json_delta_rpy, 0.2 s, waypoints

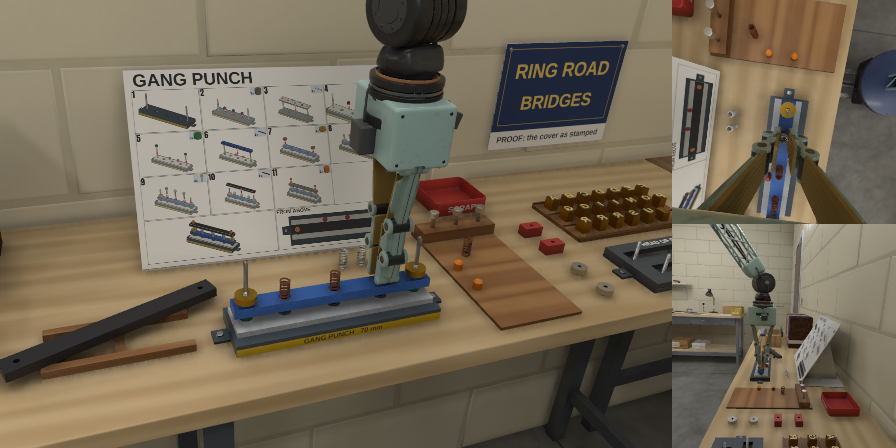R 795 302 78, 0 1 -100, -100 0 0, 13. Camera 142 645 533, 81 -33 -48, -35 -94 6

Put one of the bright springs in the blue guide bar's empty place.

{"arm": {"position": {"x": -0.2, "y": 0.1, "z": -0.2}, "rotation": {"roll": 0.2, "pitch": 0.0, "yaw": 0.0}, "grip": 0.00}}
